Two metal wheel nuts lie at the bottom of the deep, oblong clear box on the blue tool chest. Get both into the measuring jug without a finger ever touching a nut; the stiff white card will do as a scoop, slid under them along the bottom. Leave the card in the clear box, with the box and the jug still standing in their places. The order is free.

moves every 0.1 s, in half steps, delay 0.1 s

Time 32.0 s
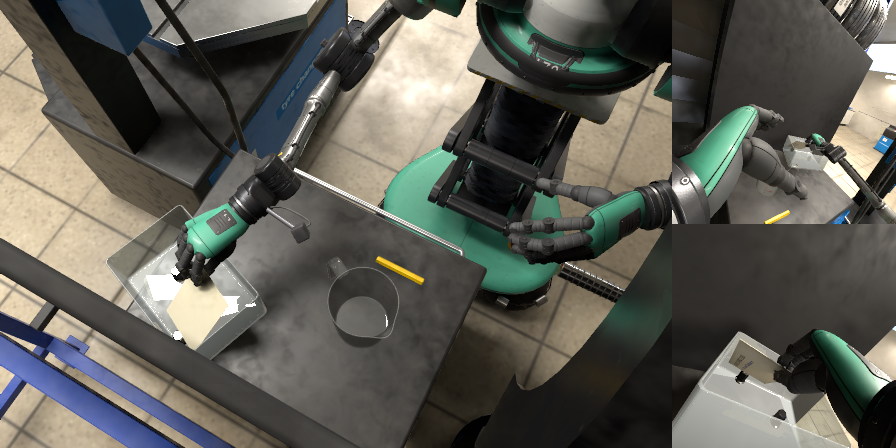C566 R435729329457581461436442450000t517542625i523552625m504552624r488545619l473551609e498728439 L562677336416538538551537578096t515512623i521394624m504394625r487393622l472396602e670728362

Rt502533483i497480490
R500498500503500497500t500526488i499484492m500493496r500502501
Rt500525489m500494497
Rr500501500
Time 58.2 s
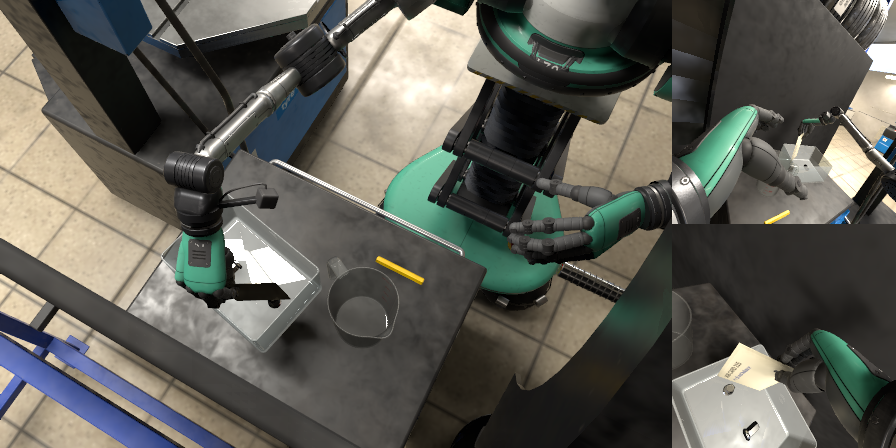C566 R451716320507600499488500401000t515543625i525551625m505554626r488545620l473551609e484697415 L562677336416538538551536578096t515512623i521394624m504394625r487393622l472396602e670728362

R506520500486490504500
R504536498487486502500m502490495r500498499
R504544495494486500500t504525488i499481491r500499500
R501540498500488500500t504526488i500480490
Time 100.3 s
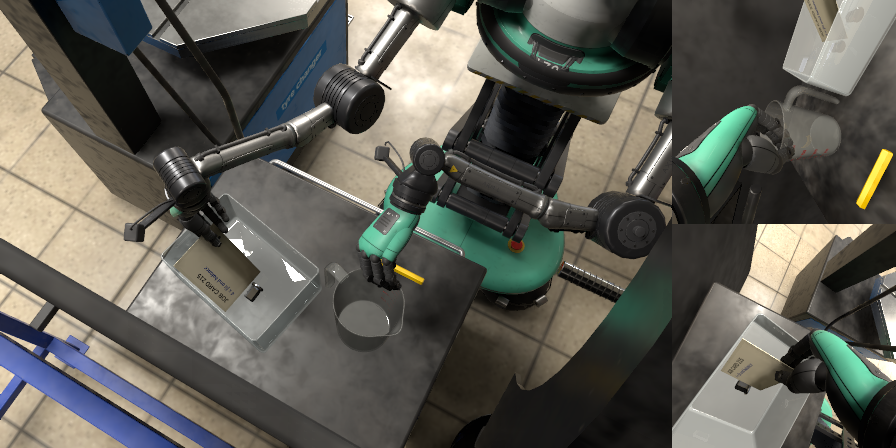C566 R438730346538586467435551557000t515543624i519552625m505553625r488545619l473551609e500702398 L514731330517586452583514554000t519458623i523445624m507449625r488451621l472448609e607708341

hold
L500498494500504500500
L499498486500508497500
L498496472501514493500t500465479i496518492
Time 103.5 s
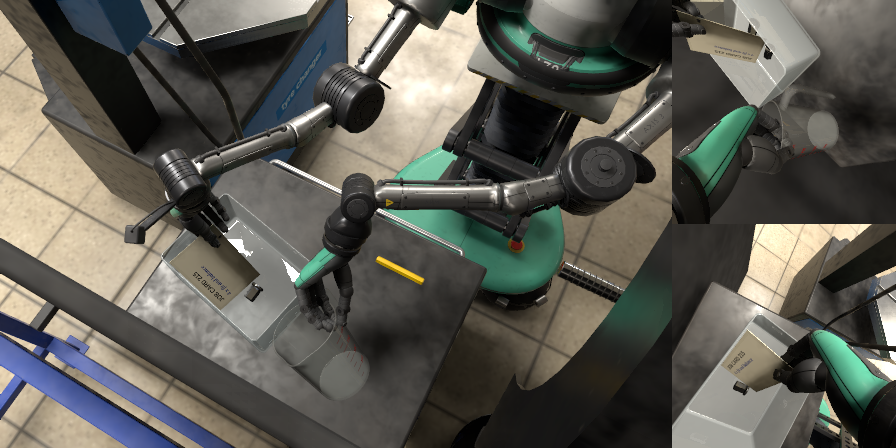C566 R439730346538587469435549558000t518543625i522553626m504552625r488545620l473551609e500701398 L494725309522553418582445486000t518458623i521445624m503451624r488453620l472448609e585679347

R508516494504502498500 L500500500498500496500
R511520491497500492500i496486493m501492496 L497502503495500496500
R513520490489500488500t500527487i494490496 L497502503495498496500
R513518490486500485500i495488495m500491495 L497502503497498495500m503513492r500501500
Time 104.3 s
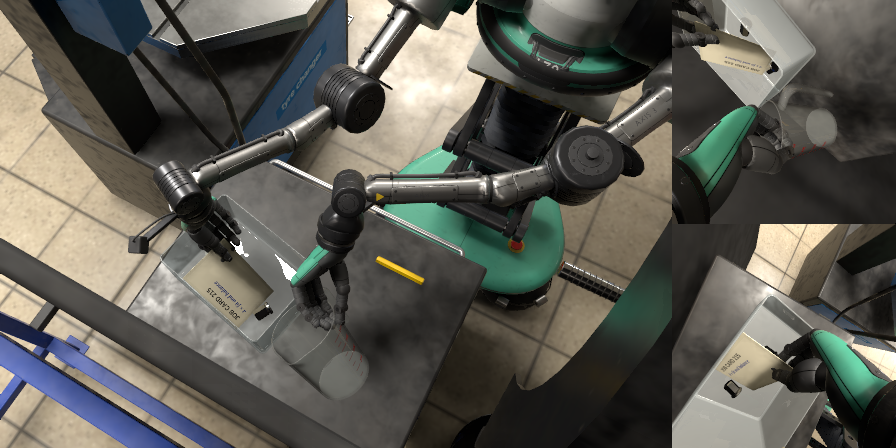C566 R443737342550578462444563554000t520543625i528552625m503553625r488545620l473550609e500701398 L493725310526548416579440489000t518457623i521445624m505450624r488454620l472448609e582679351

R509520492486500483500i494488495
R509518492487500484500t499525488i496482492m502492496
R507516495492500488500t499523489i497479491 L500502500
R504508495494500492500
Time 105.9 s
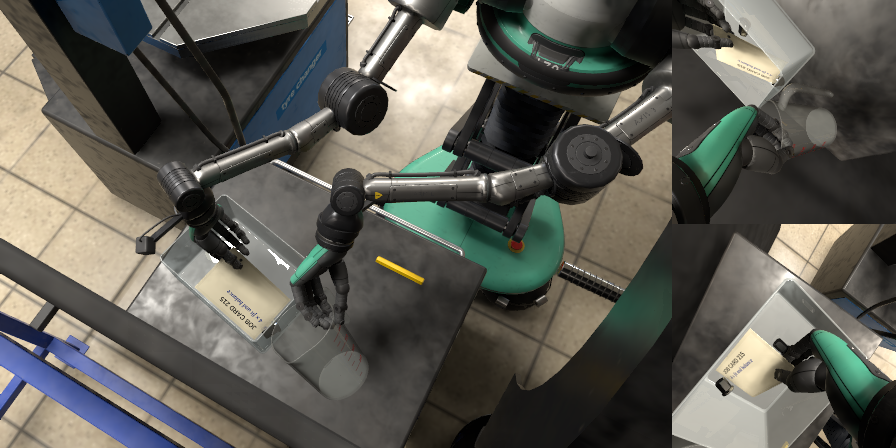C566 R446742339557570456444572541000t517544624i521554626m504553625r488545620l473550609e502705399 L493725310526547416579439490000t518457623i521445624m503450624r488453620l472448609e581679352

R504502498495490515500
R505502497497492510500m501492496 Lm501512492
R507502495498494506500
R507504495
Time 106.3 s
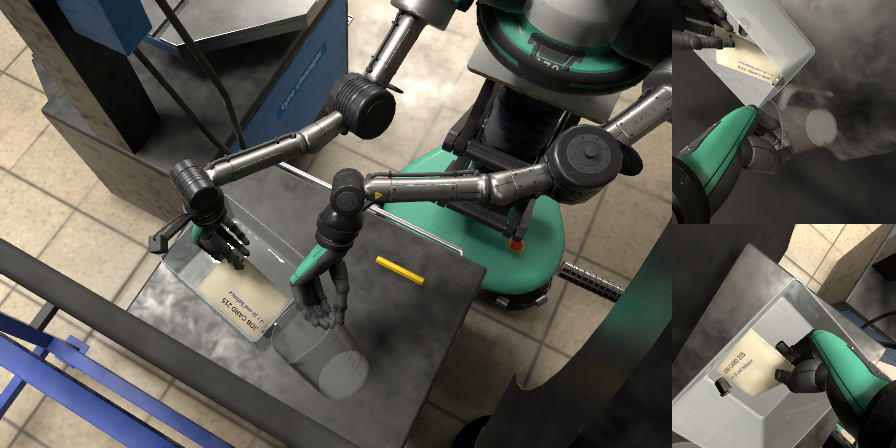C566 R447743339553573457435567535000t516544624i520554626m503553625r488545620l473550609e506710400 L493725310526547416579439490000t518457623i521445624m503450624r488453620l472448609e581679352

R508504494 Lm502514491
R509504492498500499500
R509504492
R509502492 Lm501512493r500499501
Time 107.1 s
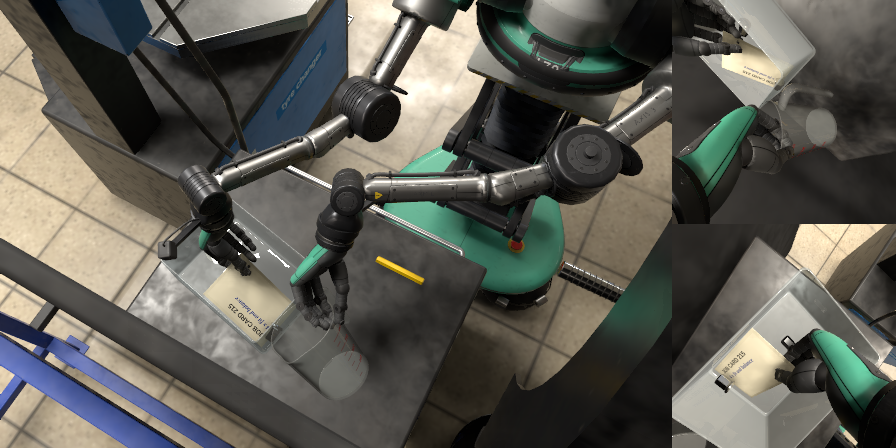C566 R450743336553573457434568534000t516544624i522554626m503553625r488545620l473550609e508711399 L493725310526547416579439490000t518457623i521445624m502451624r488452621l472448609e581679352

R509500492t499528486r500499500
R507500492t500533483i496478489m501490495r500499499
R504500495t501536479i496476487m502489494r500498499
R503500497i496475487m502489494
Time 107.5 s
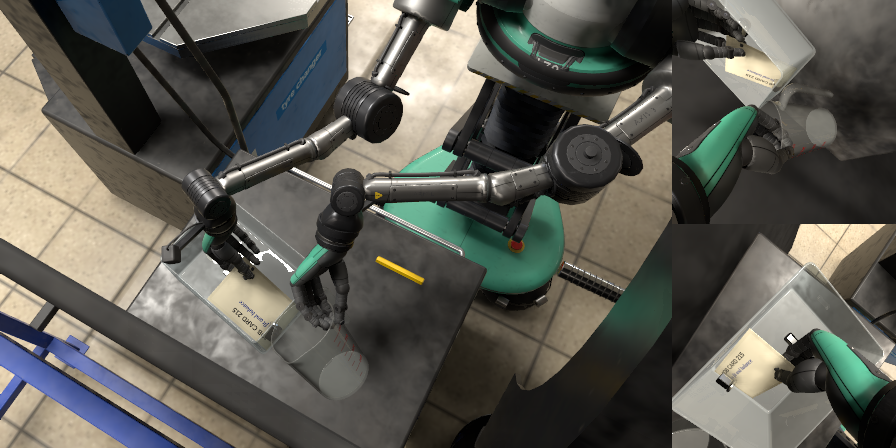C566 R451744335553573457435568534000t516544624i522554626m503553625r488544619l473550609e509711399 L493725310526547416579439490000t518457623i521445624m503450624r488452621l472448609e581679352

Ri496474486
Rt499531483i497475487m500488493
Rt500534480i497473486m500487493
Rt500535480i496474486
R501500498498500499500
R500502500497500495500t499528485i497477488m499489493
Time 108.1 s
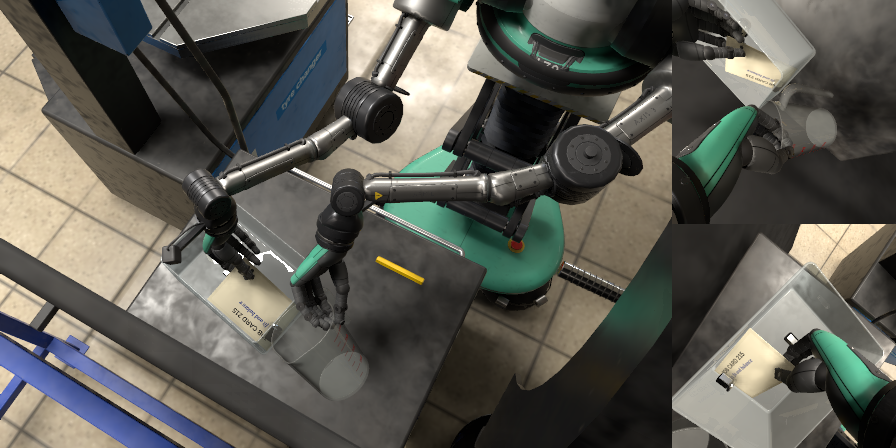C566 R452743335553573457435568534000t517545624i522554626m505553625r488543619l473550609e509711399 L493725310526547416579439490000t518457623i521445624m503450624r488452621l472448609e581679352

R499502502495498490500t498523489i497480491m499490495r500501501
R497502500494498489500m500491495
R497502500492498488500i497481491m502493496
R497502500492496485500t498529485i495480490m502491495r500499500
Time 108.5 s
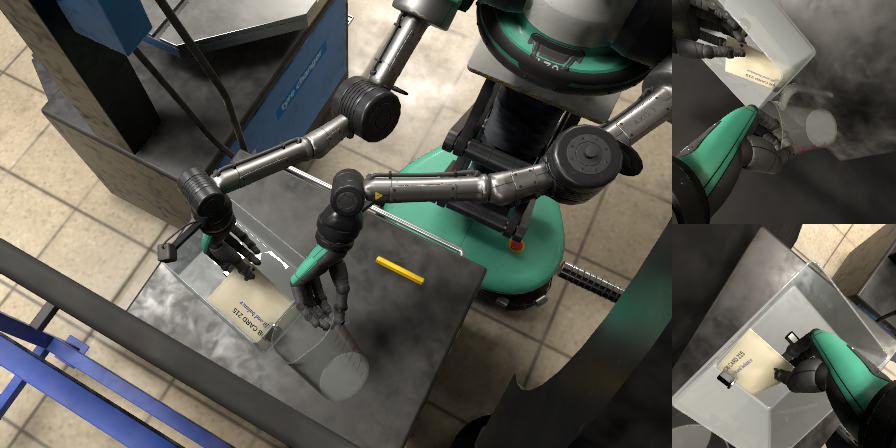C566 R451744335557568455438572531000t517544624i524554626m503553625r488544620l473550609e507710399 L493725310526547416579439490000t518458623i521445624m503450624r488452621l472448609e581679352

R497502500490496484500t499532483i496477488m501490495r500499499
R497500500490496484500t498525488i497479490m500491495r499500500
R497502503492496485500t499528486m500490495r500501500
R497498503492498488500t500532483i496476488 Lm502513492r500501500
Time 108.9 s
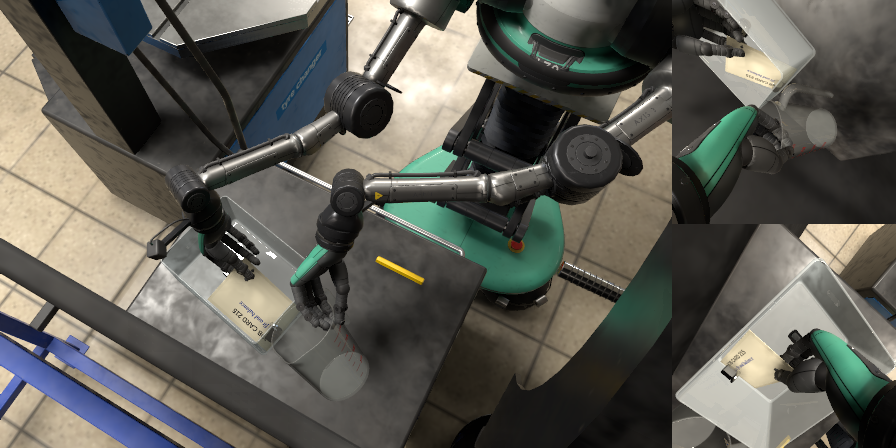C566 R451744335566558452446581524000t516544624i522554626m504553625r488543619l473550609e504707399 L493725310526547416579439490000t518458623i521445624m503450624r488452621l472448609e581679352

R499492502494498492500t500536479i496475487m501489494
R500486503495498493500r500498499
R502484504497500495500t500533482m501490494r500499500
R502486504t501534481i497474486 Lm501512493
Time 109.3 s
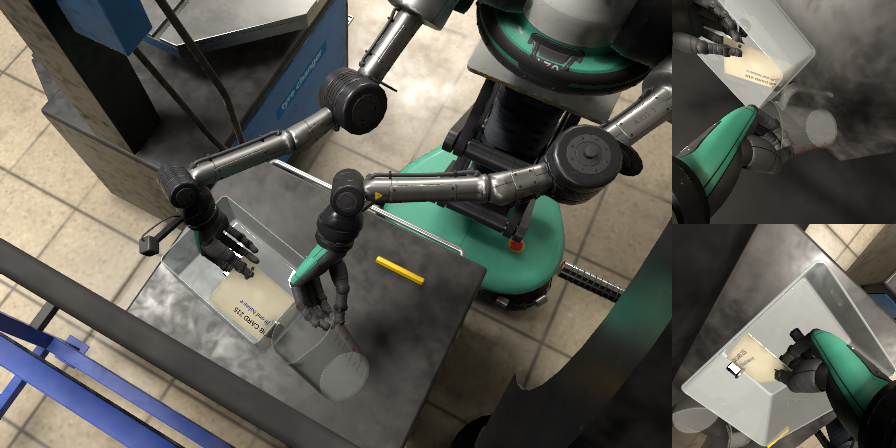C566 R451742335570552451451585520000t516544624i521554626m503552625r488544620l473550609e502706400 L493725310526547416579439490000t518458623i521445624m504450624r488452621l472448609e581679352

R500490503498500499500t499528486i498477488m502492496r500501501
R499492502t498525488i498479490m502494497r500502501
R500494500498500499500
Ri498480490m501493496r500501500
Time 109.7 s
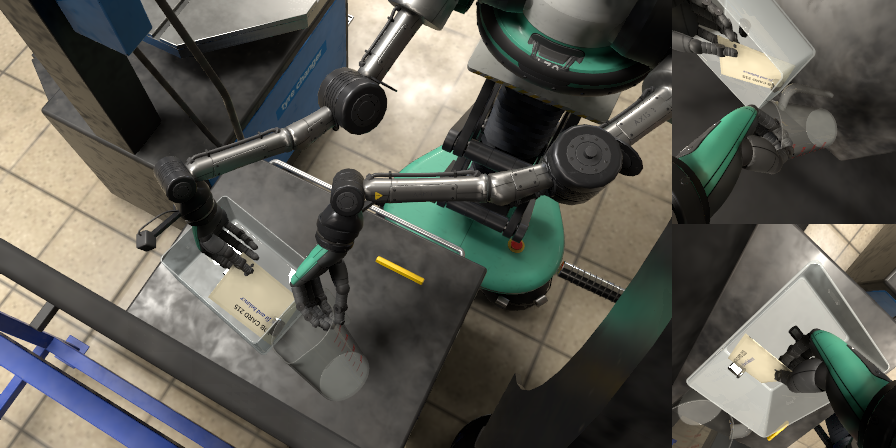C566 R451740336571550450453586519000t516543624i521554626m503552625r488544620l473550609e502706400 L493725310526547416579439490000t518457623i521445624m504450624r488452621l472448609e581679352

hold
hold
hold
hold
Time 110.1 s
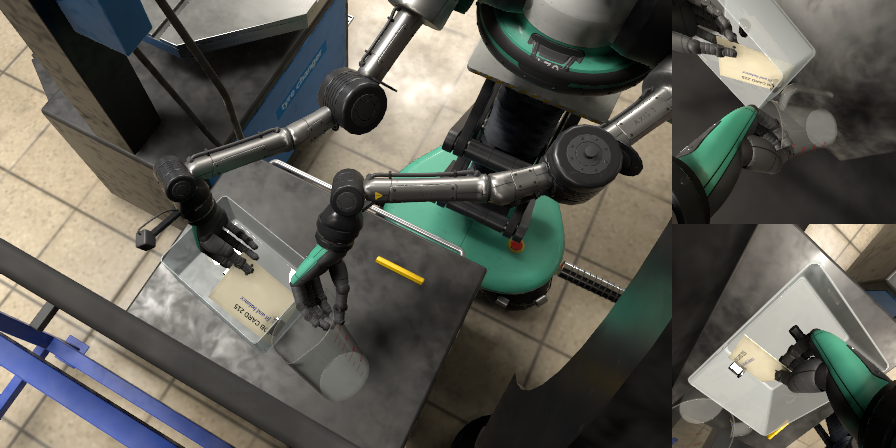C566 R451740336571550450453586519000t515543624i520554626m504553625r488545620l473550609e502705400 L493725310526547416579439490000t518457623i521445624m504450624r488452621l472448609e581679352

R502500501500500497500
R500500503497502495500
R502500504494506492500
R503498505494506489500
R503494505494506489500
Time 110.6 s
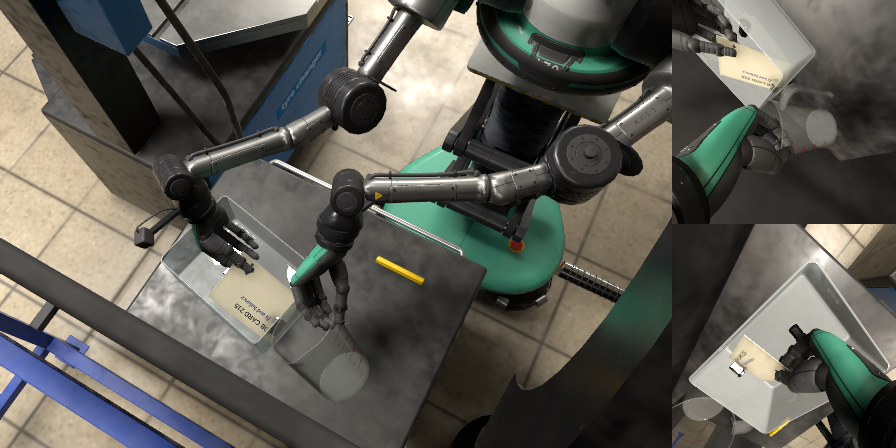C566 R452740337572545447457589518000t515543624i520554626m504553625r488545620l473550609e502706400 L493725310526547416579439490000t518457623i521445624m504450624r488452621l472448609e581679352

R502488507494506489500i499479490m501493497r500499500
R502482507494504489500
R502476507494500492500
R499474507494498492500
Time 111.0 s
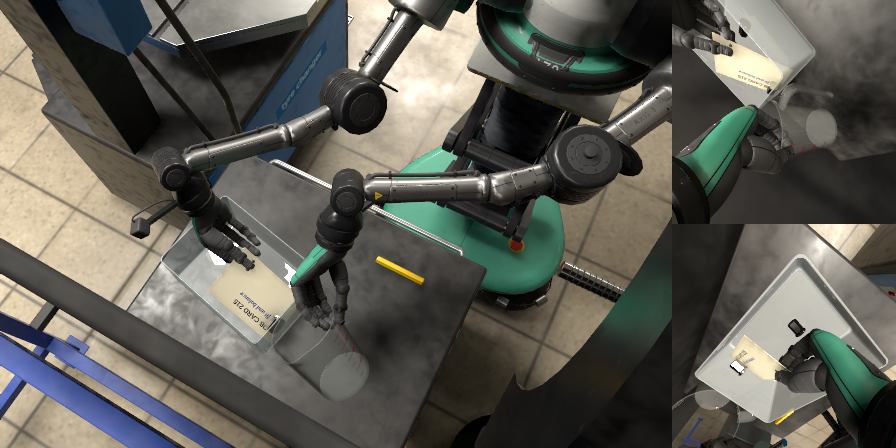C566 R452737338573538443464592515000t515543624i520554626m504553625r488544620l473550609e502707400 L493725310526547416579439490000t518457623i521445624m504450624r488452621l472448609e581679352

R498472509494500495500e492500506
R489466506493504499500e472516539
R499472507497502497500t499528486i499477488m501492496e453528570
R508482509501498493500e460518558
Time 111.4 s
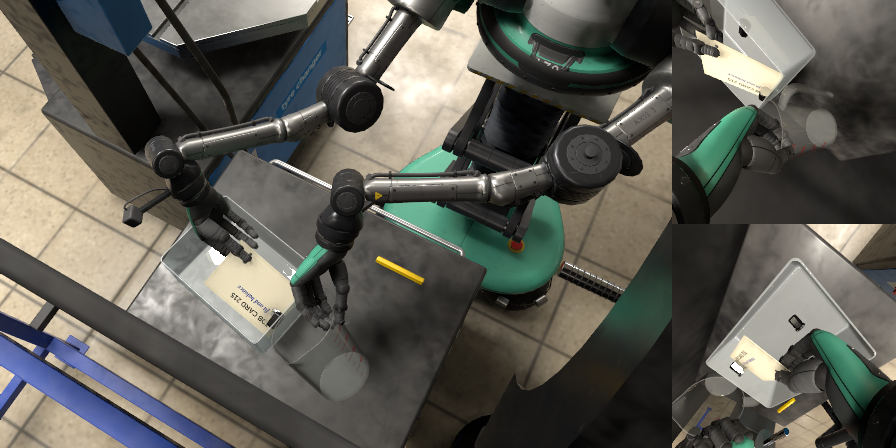C566 R451731339573534441466593511000t515543624i520554626m504553625r488544620l473550609e499707403 L493725310526547416579439490000t518457623i521445624m504450624r488452621l472448609e581679352

R509486508t500532483i498476487m501491495e482506527
R503484503498500496500t501535480i498474486m500490495
R502488501497500497500t502537478m500489494
R502494501t501533482i497477488m500490495
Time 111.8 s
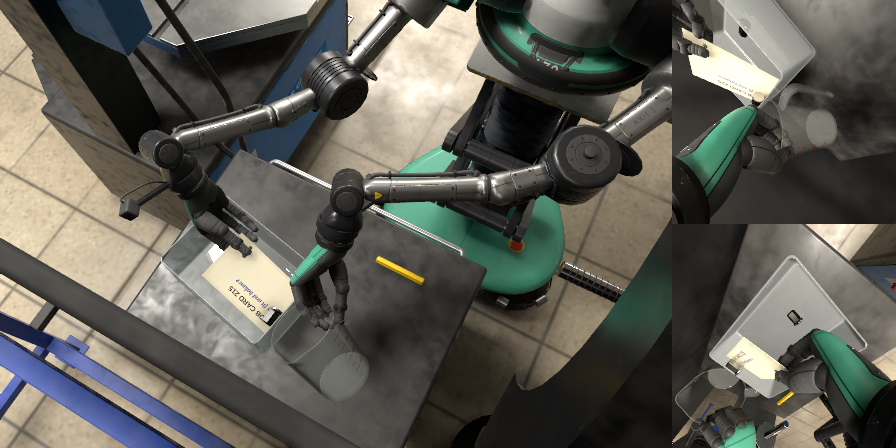C566 R453727340575532442469594512000t515543624i522553625m504553625r488544620l473550609e494709411 L493725310526547416579439490000t518457623i521445624m504450624r488452621l472448609e581679352

Rt500529485i498478488m501492496
Rt499525488i498480490m501493497r500501500
hold
Rt499526488
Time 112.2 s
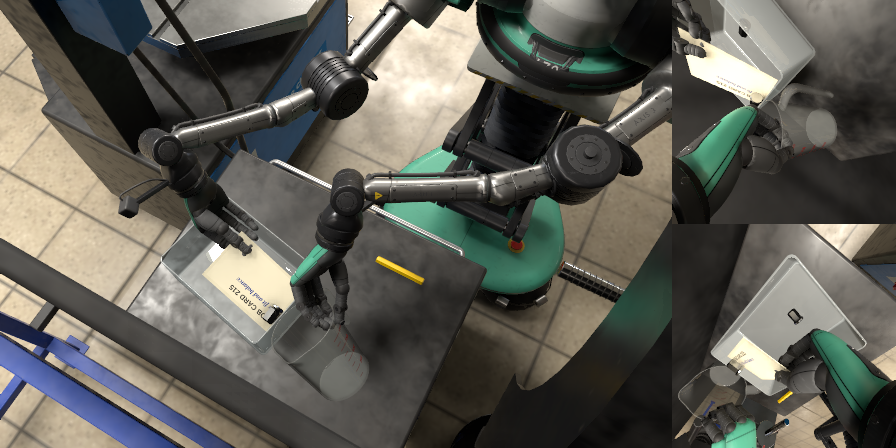C566 R453726340575531442469595510000t515543625i521553625m503553625r488545620l473550609e494710411 L493725310526547416579439490000t518457623i521445624m504450624r488452621l472448609e581679352

R500496500
R500492500e493500508
R502486501498500499500e490498512
R500484503t500529486i498480490m501492496r500499500e488498516
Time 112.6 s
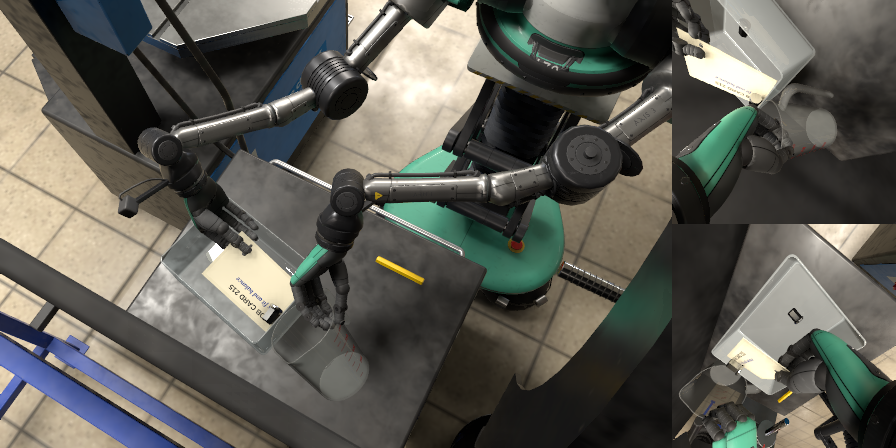C566 R453725340575531442469595510000t515543625i521553625m503553625r488545620l473550609e494709411 L493725310526547416579439490000t518457623i521445624m504450624r488452621l472448609e581679352

R500480503t500527487i498481490m501493496e487496515
R502480501498500499500e488496514
R503478500t500526488i499480490e490496512
R504476498500500500500e489494509
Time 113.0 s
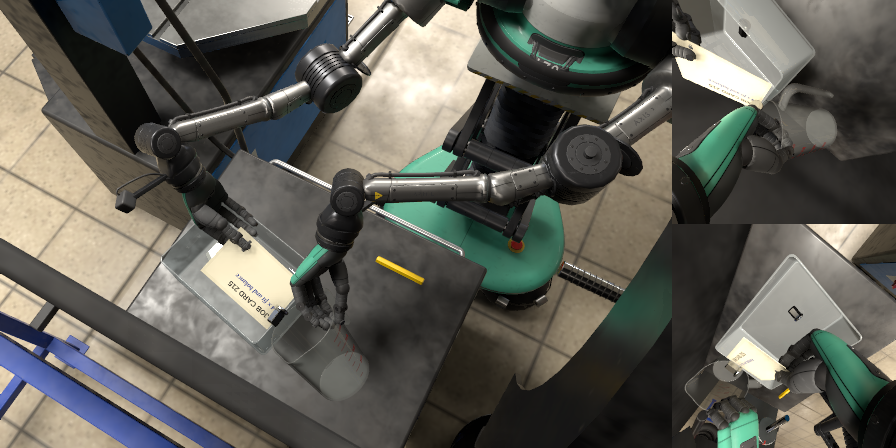C566 R453722341575530442470595510000t515543625i521553625m504553625r488544620l473550609e491709414 L493725310526547416579439490000t518457623i521445624m504450624r488452621l472448609e581679352

R505478497502500501500e491494508
R507478495503500503500e492492506
R508480494503500503500e493492505
R507480495502500504500e495494503
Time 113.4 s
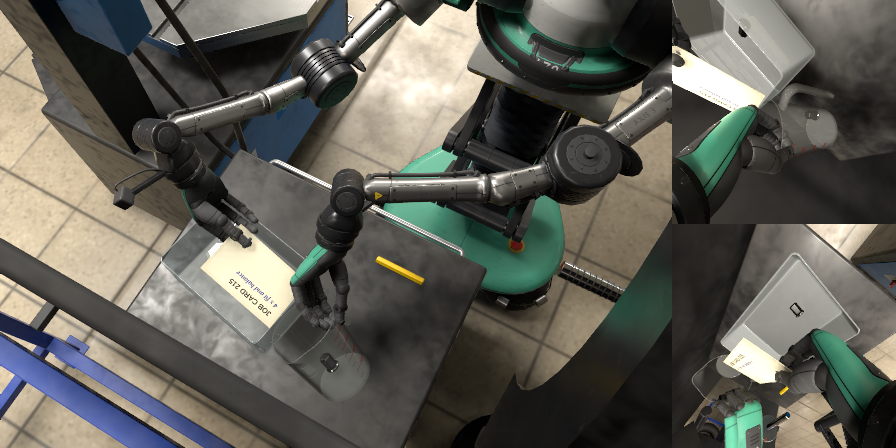C566 R455717340575531442469595511000t515543625i520552625m504553625r488544620l473550609e489708416 L493725310526547416579439490000t518457623i521445624m504450624r488452621l472448609e581679352

R505486497502500504500e496496502
R504492495e497496500
R503496497502500501500
hold
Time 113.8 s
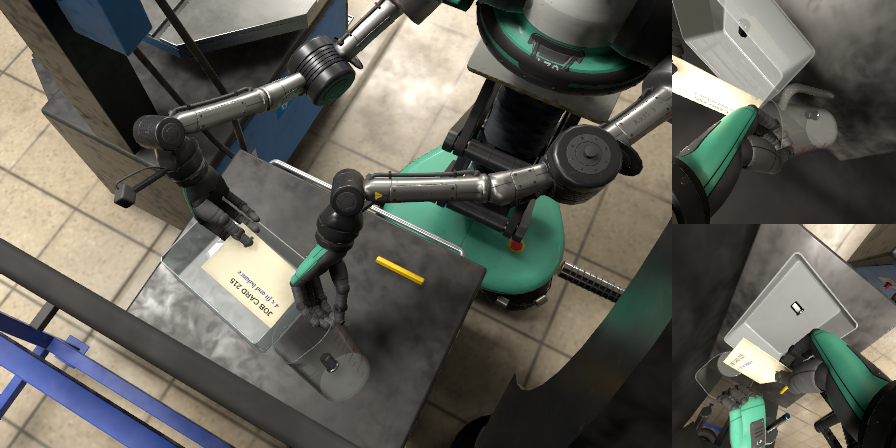C566 R456714339574534442467594512000t515543625i520552625m504553625r488544620l473550609e488706416 L493725310526547416579439490000t518457623i521445624m504450624r488452621l472448609e581679352

hold
hold
R493496505505500504500
R484492510512502508500e481478510 Lr500502499
R469484518520502514500e464456517
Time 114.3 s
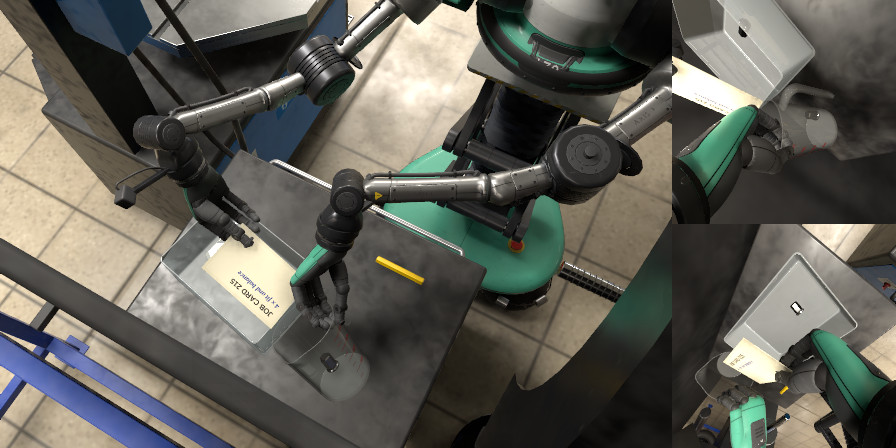C566 R455714339574536443466593514000t515543625i520552625m504553625r488544620l473550609e488706416 L493725310526547416579439490000t518457623i521445624m504450624r488452621l472448609e581679352

R458480524527502521500e459440517
R454480526532500527500e464434511
R455484525532498530500e473438503
R460490519529496533500e484452497
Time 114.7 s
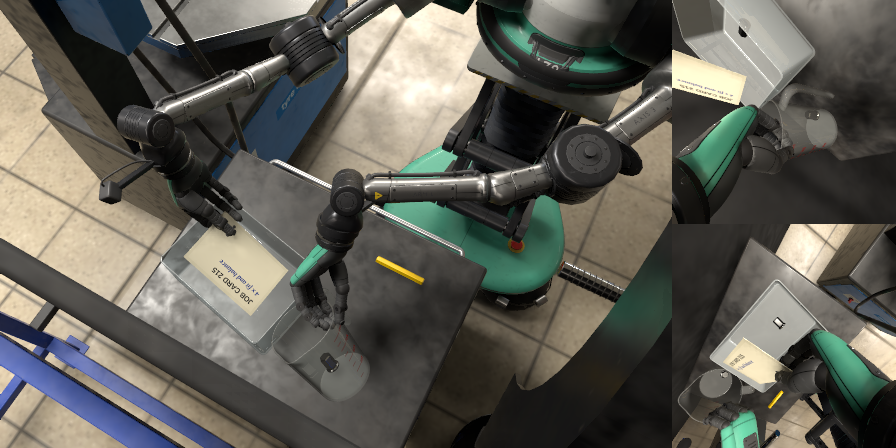C566 R448712344567555450454583530000t515543625i520552625m504553625r488544620l473550609e481695420 L493725310526547416579439490000t518457623i521445624m504450624r488452621l472448609e581679352

R466496515528494535500
R471500512527490536500t501531485i499478489m501491496
R474502509526488538500t501529486i499479489m501492496
R475510508526486538500t501528486
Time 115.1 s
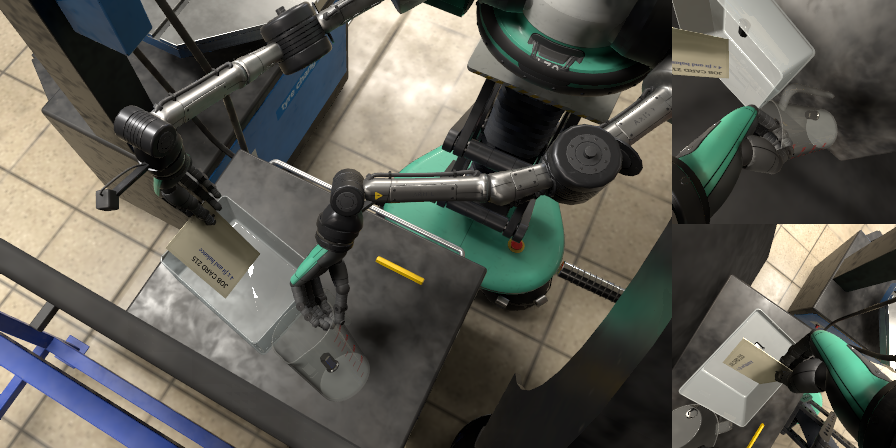C566 R439712348550581469432559544000t515543625i521552625m504553625r488544620l473550609e479686418 L493725310526547416579439490000t518457623i521445624m504450624r488452621l472448609e581679352

R475518510524486536500t501527487i498481491r500501500
R478526513520484535500t501526488i498483492
R481532513517482533500
R487530510512484523500i499481491r500499500
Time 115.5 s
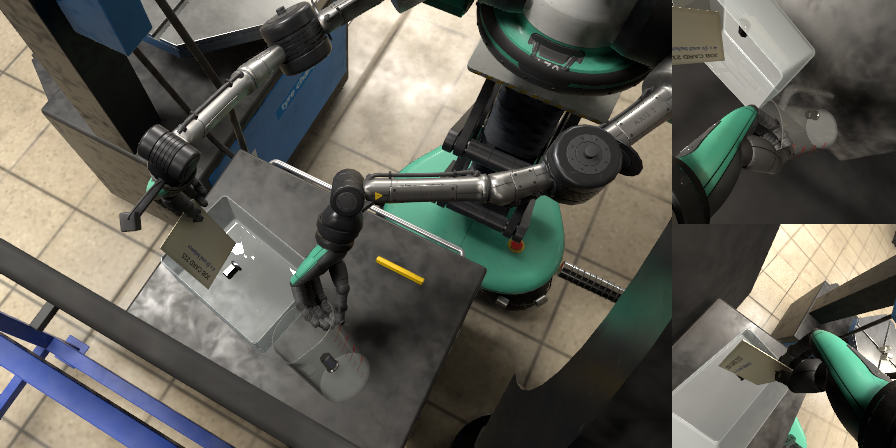C566 R433717351529595488415531543000t515543625i520553625m504554625r488545620l473550609e478689420 L493725310526547416579439490000t518457623i521445624m504450624r488452621l472448609e581679352

R490520505508490515500i500479489
hold
Ri499480490r500501500
Ri498482491
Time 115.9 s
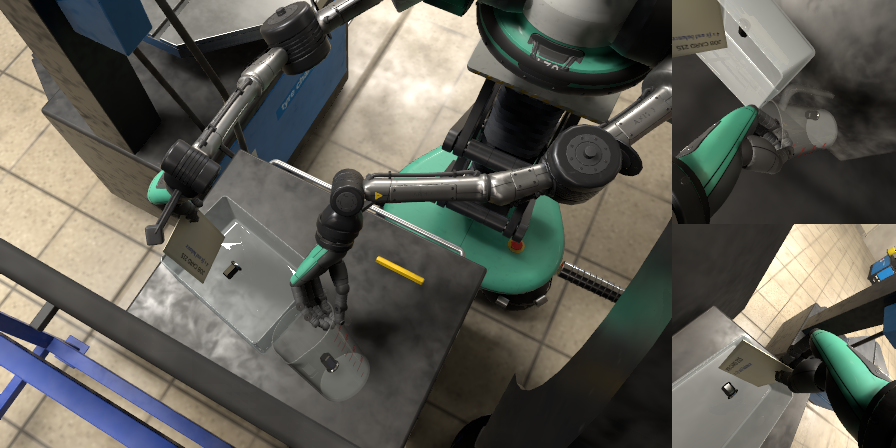C566 R431721353521598495410521539000t514543625i521552625m504554625r488544620l473550609e478690421 L493725310526547416579439490000t518458623i521445624m504450624r488452621l472448609e581679352

hold
R500500500
R503506497502502501500
R504516495503506503500
R508528491506510502500
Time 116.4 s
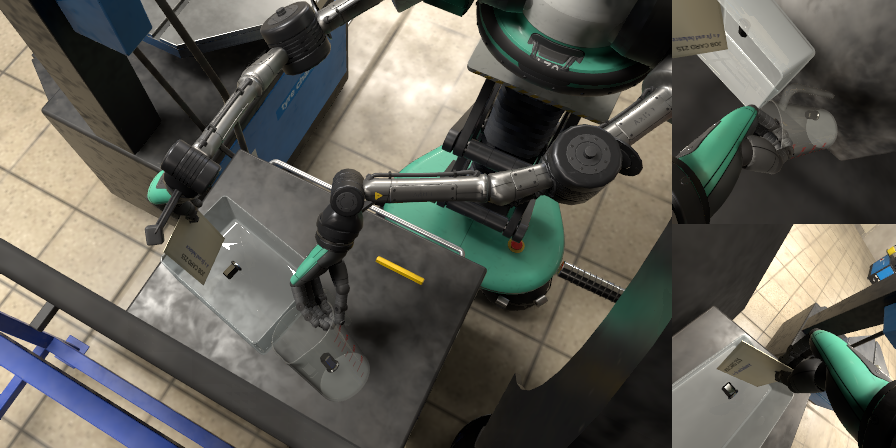C566 R431721352520598495410521539000t515543625i522552625m505554625r488545620l473550609e478690421 L493725310526547416579439490000t518457623i521445624m504450624r488452621l472448609e581679352

R508536491507512501500
R508538491504508498500
R507532492500504497500
R509522489497500492500t503526488i497483492m500490495r500499500
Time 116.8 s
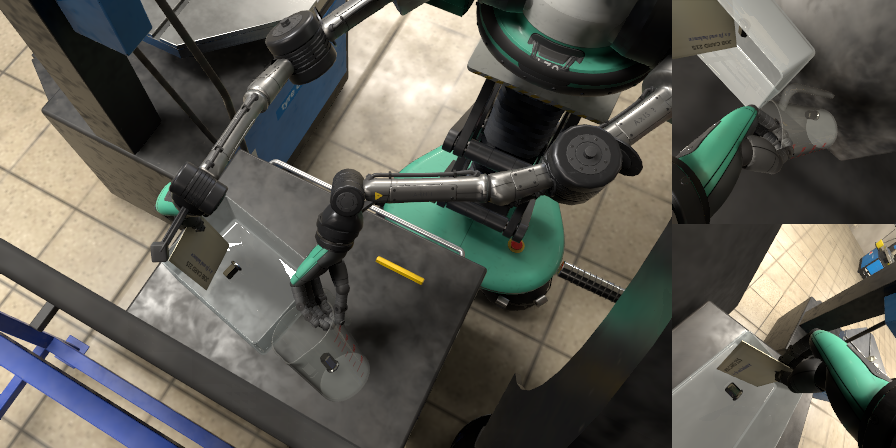C566 R433728351520598497413519546000t515543625i522552625m505554625r488545620l473550609e481692417 L493725310526547416579439490000t518458623i521445624m504450624r488452621l472448609e581679352

R513512485495500488500
R514508480493500486500
R514508480493500484500i495486493
R513510479491500479500
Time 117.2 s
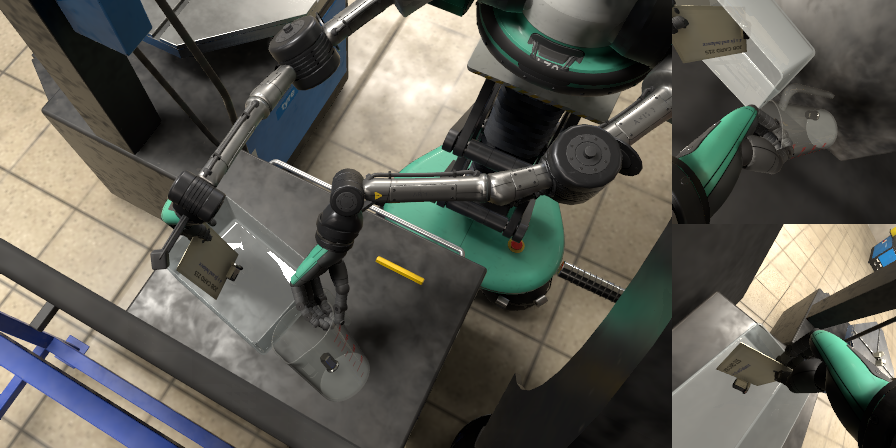C566 R435731347527596494415527546000t515542625i525551625m504554625r488544620l473550609e482692414 L493725310526547416579439490000t518457623i521445624m504450624r488452621l472448609e581679352

R513514479490500478500t503529486i495485493
R513514479490500478500t504527488i497484492
R511512481491500479500i497483492
R510510485495500485500t505530485i498480490m501489495
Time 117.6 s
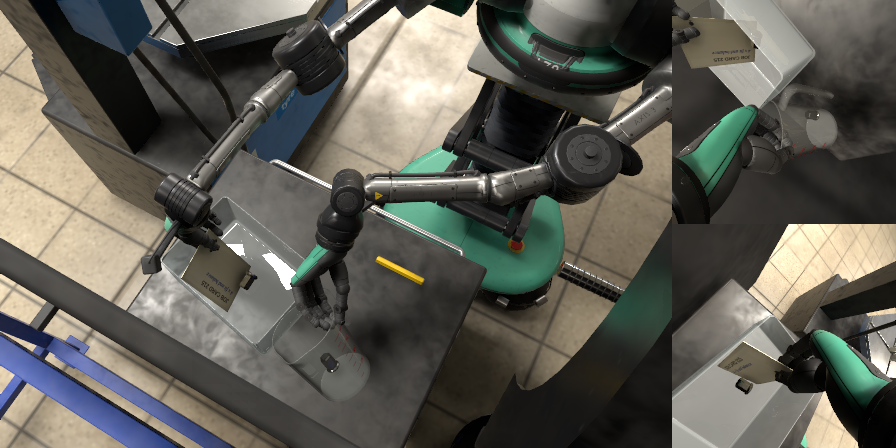C566 R438733343541590487420542543000t514543625i521552625m503554625r488544620l473550609e484690410 L493725310526547416579439490000t518457623i521445624m504450624r488452621l472448609e581679352

R505506491497500492500t505526487i499481490m501491495
R501502496498500496500t505527488i498482491m501490495
hold
R500498500i497484492r500501500
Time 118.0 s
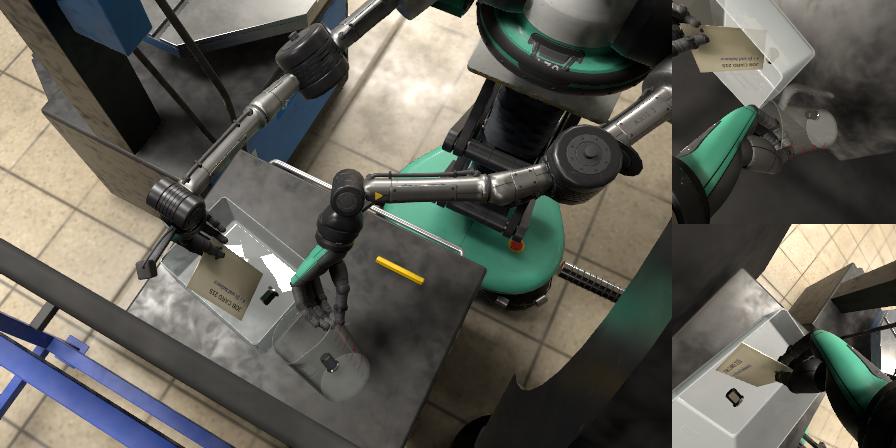C566 R440735341548586485424550542000t514542625i522551625m503554625r488544620l473550609e486688407 L493725310526547416579439490000t518457623i521445624m504450624r488452621l472448609e581679352

hold
hold
hold
hold
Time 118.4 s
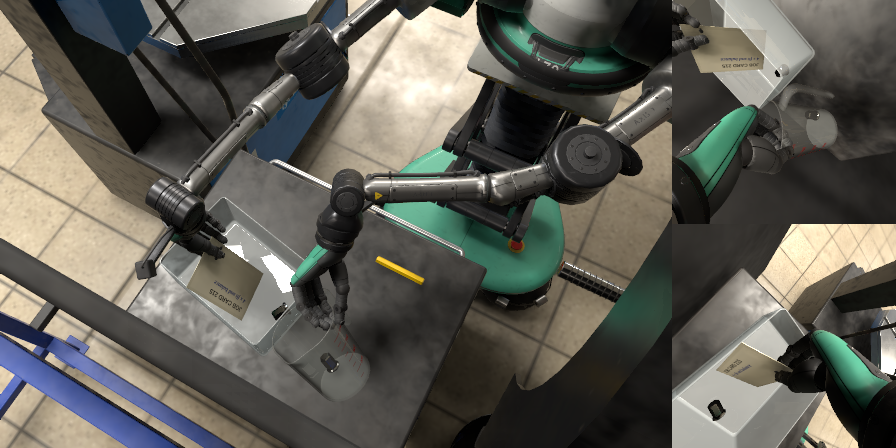C566 R440734341548586485424550542000t514542625i523551625m503554625r488545620l473550609e486688407 L493725310526547416579439490000t518457623i521445624m504450624r488452621l472448609e581679352

hold
hold
R503502500498504499500
R503504500498506496500t506527487r500499500
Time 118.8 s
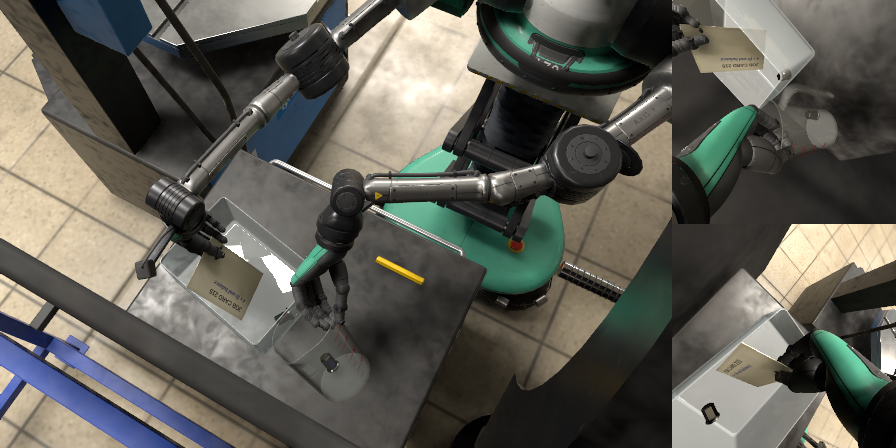C566 R440734341548586485424550542000t514542625i523551625m503554625r488545620l473550609e486688407 L493725310526547416579439490000t518457623i521445624m504450624r488452621l472448609e581679352

R506506500497510492500
R510506498494514489500
R514510499494520489500
R514512499492520488500
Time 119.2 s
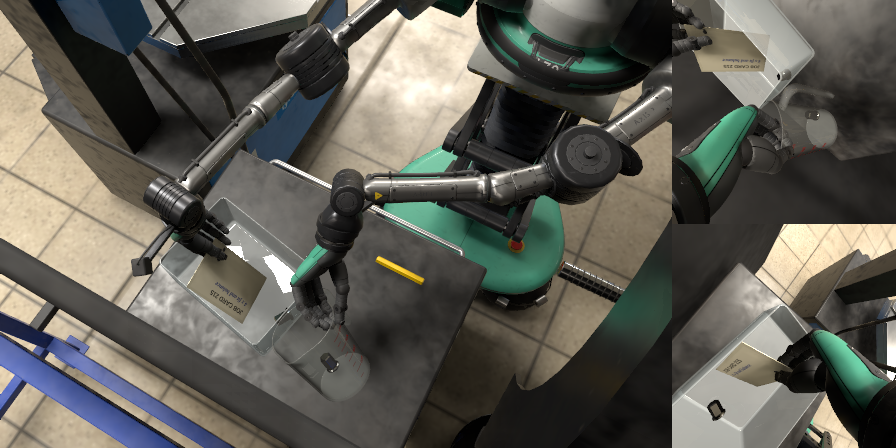C566 R441736340551583479430555545000t515543625i523551625m503554625r488544620l473550609e486689407 L493725310526547416579439490000t518457623i521445624m504450624r488452621l472448609e581679352

R514514499492520488500
R514514499490520487500
R513516498490516484500
R511518496490512484500
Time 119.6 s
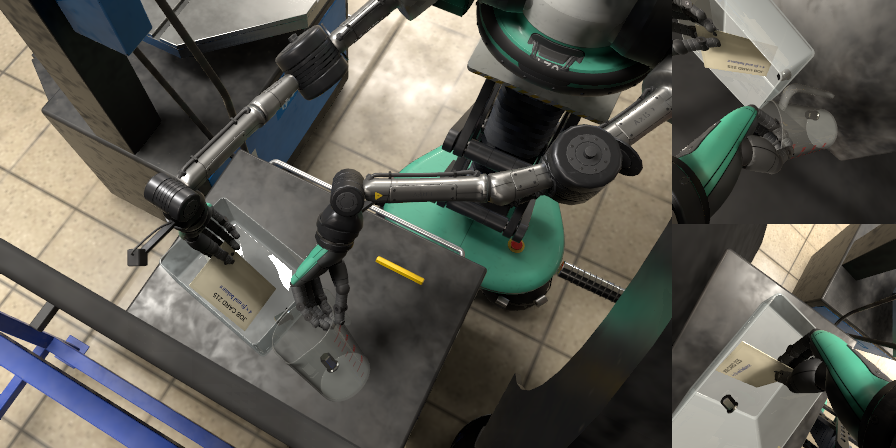C566 R444738339555577466442564551000t515543625i523552625m503554625r488544620l473550609e485693410 L493725310526547416579439490000t518457623i521445624m504450624r488452621l472448609e581679352

R510520495489506482500
R508520497487502484500
R504516498490500487500
R501510498494500492500t506527487i497483491m501489494r500501500
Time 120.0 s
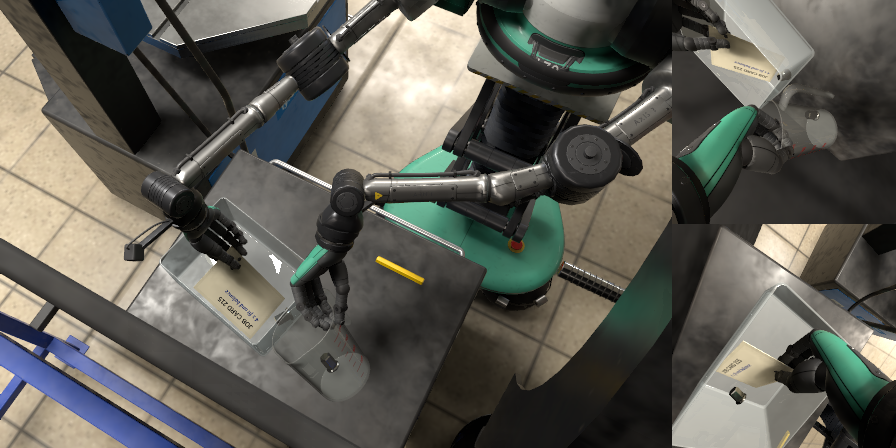C566 R446742338561566457453574548000t515543625i523552625m503554626r488544620l473550609e485695411 L493725310526547416579439490000t518457623i521445624m504450624r488452621l472448609e581679352

R501504498
hold
R500500500500500500500i500481491r500499499
R500498500
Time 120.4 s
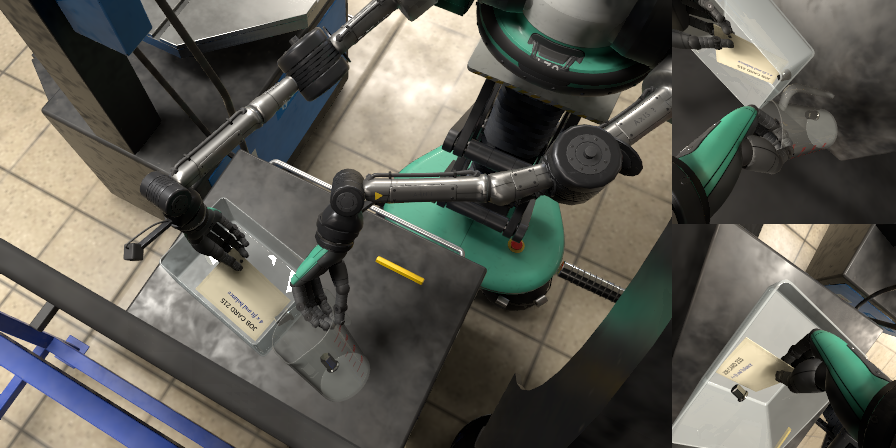C566 R446743338564563455456577546000t514543624i519552625m502554625r488545620l473550609e485695411 L493725310526547416579439490000t518457623i521445624m504450624r488452621l472448609e581679352

hold
hold
R503500500
R504500498500498503500
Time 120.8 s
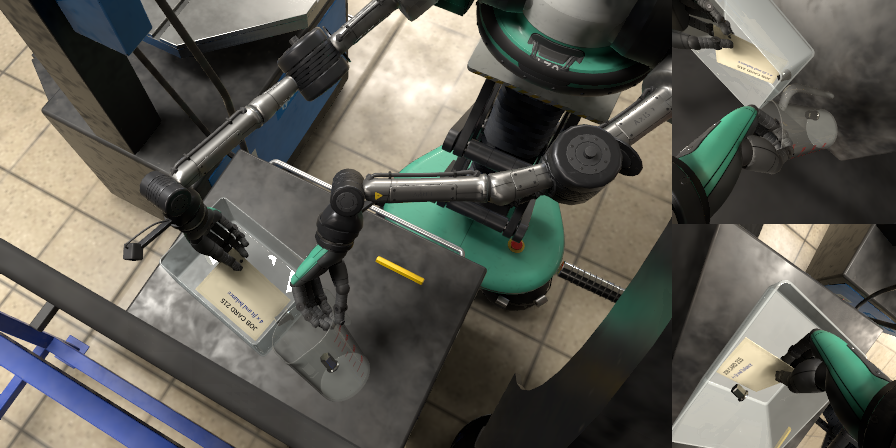C566 R446743338564563455456577546000t514543624i520552625m502554625r488544619l473550609e485695411 L493725310526547416579439490000t518457623i521445624m504450624r488452621l472448609e581679352

R507500495499496504500
R508500494499496507500
R512500492499496507500r500501501e497510513
R512500492500496506500e497508510 Lm501511494r501503499
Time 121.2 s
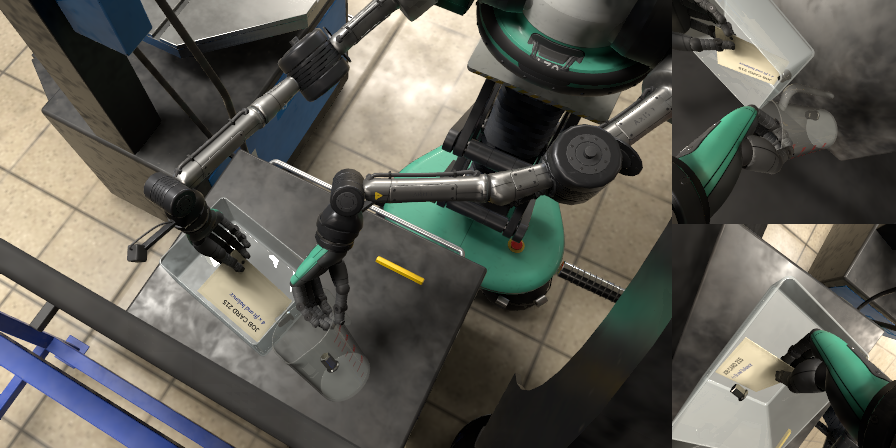C566 R447743337563564456453576545000t514543624i520552625m502554625r488544619l473550609e486697412 L493725310526547416579439490000t518457623i521445624m504450624r488452621l472448609e581679352

R512500492500496503500e500506503
R509500492e505504497 Lm500510494
R509498489r500499499e507500495 Lm498507496r500501499
R511500491500500500500e504502498 Lm498508496
